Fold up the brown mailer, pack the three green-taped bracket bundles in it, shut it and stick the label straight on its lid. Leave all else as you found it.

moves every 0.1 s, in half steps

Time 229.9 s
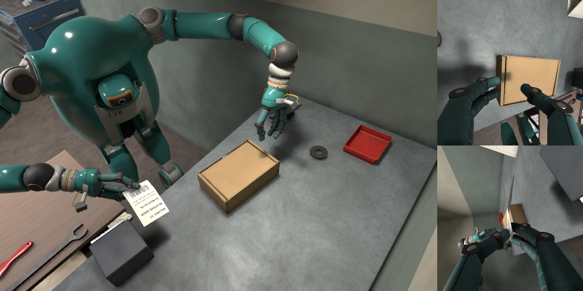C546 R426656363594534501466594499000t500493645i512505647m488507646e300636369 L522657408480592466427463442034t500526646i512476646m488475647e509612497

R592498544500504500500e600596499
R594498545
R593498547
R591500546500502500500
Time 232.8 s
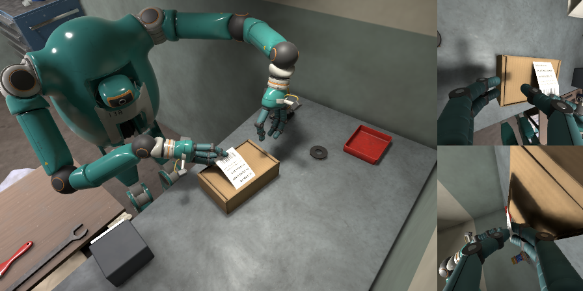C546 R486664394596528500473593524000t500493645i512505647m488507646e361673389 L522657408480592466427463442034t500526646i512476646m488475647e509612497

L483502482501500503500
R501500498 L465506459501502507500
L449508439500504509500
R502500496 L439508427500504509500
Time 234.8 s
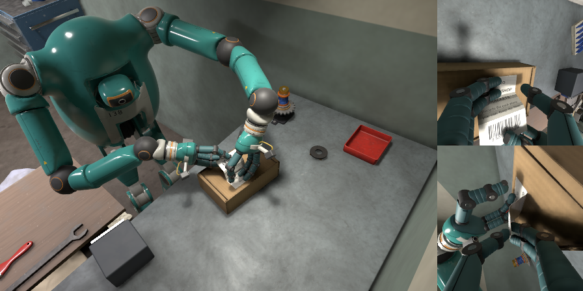C546 R488664392596528500473593524000t500492645i512506647m488506646e362670387 L498669379466588468431453445031t500526646i512478645m488478645e498620470

Rt500501500i500498500m500499500 Li500496502m500496502
Rt500499500i500501500m500501500 Li500495502m500495502
Rt500498500i500502500m500502500 Li500494502m500494502
Rt500497500i500504500m500504500 Li500493502m500493502
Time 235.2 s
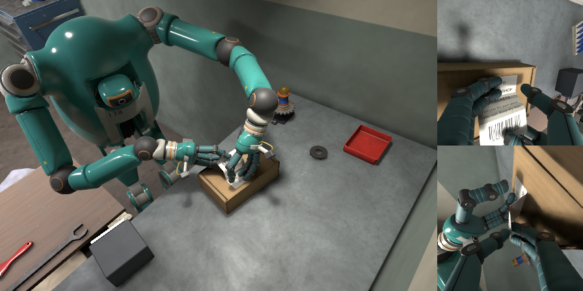C546 R488664392596528500473593524000t500491645i512507647m488508646e362671387 L498669379466588468431453445031t500526646i512479645m488479645e498620470

R501500498t500495500i500505500m500505500 Li500492503m500492503
Rt500493500i500511500m500508500
Ri500511499 Li500491503m500491503
Ri500510499m500505500 Li500491502
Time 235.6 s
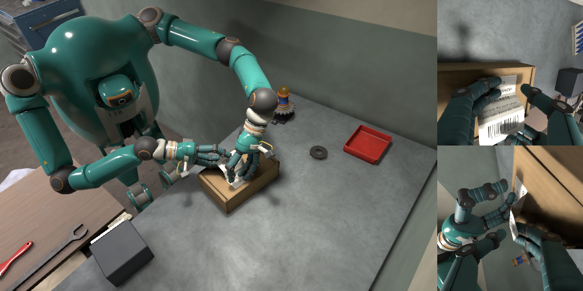C546 R488664392596528500473593524014t500484645i512515647m488515646e362671387 L498669379466588468431453445031t500526646i512478646m488478646e498620470

Ri500503500m500503500 Li500490502m500490502
Ri500499500m500503500
R497498501i500497500 Li500489502m500490502
R494498506 L500514500m500489503
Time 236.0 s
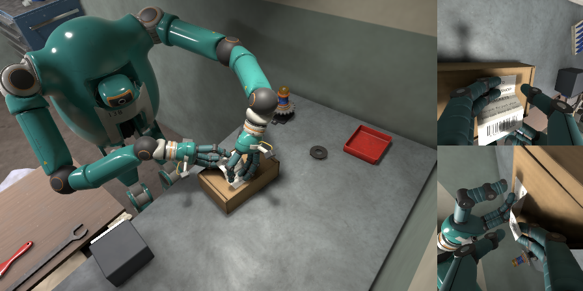C546 R488664392596528500473593524018t500483645i512518646m488519646e362671387 L498669379466588468431453445032t500526646i512477646m488477646e498619469

R489498512m500499500
R482498517 Li500489503
R477500522i500499500m500497500 Lm500489503
R475500525m500497500
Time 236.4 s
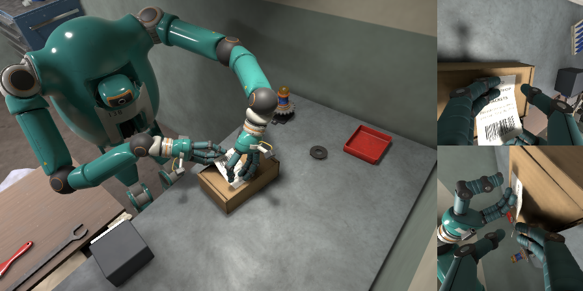C546 R484664396596528500473593524017t500483645i512517646m488518646e359674389 L498669379466588468431453445033t500526646i512476646m488476647e498619469

R477500526 Li500489502m500489502
R477500526 Li500489502
R482500522 Lm500489502
R488500514
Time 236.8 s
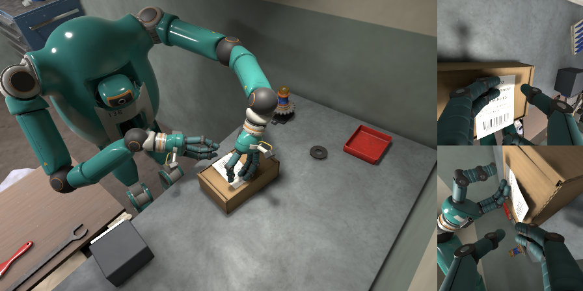C546 R479664402596528500473593524016t500483645i512516646m488516646e356677393 L497669379466588468431453445034t500526646i512476647m488476647e498619469

R494500506 Li500489502m500489502
R499502502
Li500488502
Lm500488502
hold
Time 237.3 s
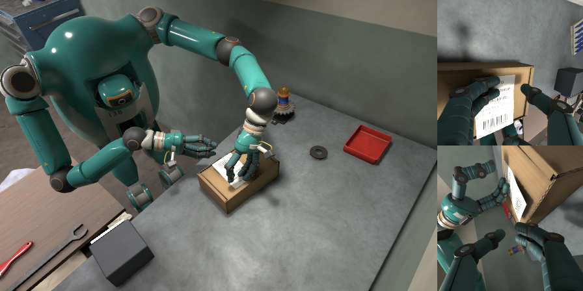C546 R478664403596528500473593524016t500483645i512516646m488516646e355678394 L497669379466588467431453445034t500526646i512475647m488475647e498619469

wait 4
R504502497
Lm500489502
hold
hold
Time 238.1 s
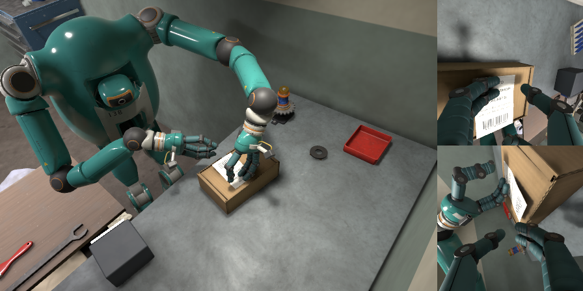C546 R478664403596528500473593524016t500483645i512516646m488516646e355678394 L497668379466588467431453445034t500526646i512475647m488475647e498619469

R489494492 L500498504
R474486481t500495500i500505500m500504500e476492476 L493482512
R457478466t500487500i500513500m500513500e461484463 L474482532
R448472454t500487500i500513500m500513500e450476458 L458494545i500501500m500502500
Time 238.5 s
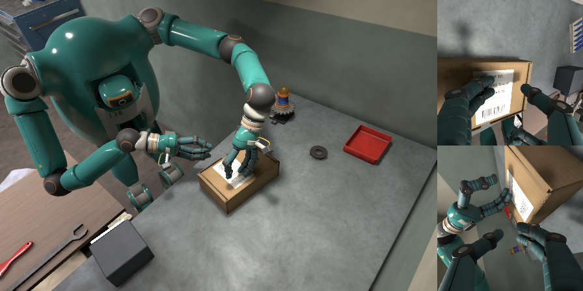C546 R473661398596528500473593524026t500478645i512521646m488521647e350676389 L495666382466588468431453444044t500526646i512465648m488465648e501619474

R442470447 L468514535i500508499m500508499
R443472440 L488530514i500510498m500509498
R450476444 L497526501
R459480453 L498510499m500503499
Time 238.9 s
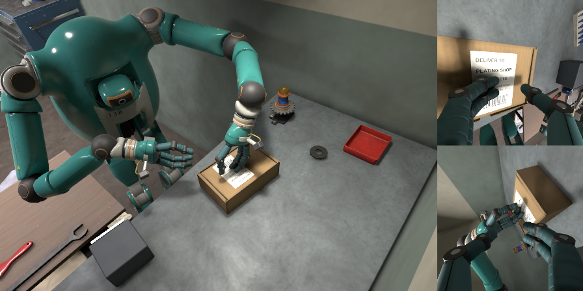C546 R462655388596528499473593524043t500469645i512530646m488529647e338670380 L491669387466588467431453445035t500526646i512474647m488474647e503621480

R473488470 L496494503i500501500
R487494486 L492480507
L481480524
L470496539i500499500
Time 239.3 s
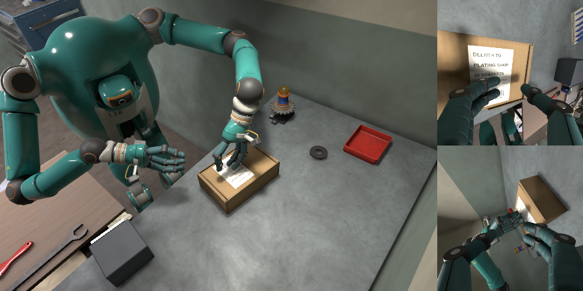C546 R457653382596528500473593524044t500469645i512530646m488530647e334667377 L489666388466588468431453445034t500526646i512476646m488475646e504620482

L480518530
L494528511
L500522500
hold
